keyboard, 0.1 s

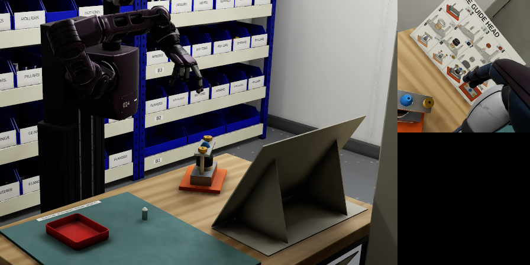R -19 462 1822, 0 100 0, 81 0 -58, 81, tips 13 -11 103, 20 89 104, 5 90 105, -9 33 56, -18 33 50. Base. Camera 759, 1 31 95, 100 -4 0

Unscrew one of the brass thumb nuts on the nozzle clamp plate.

> f8
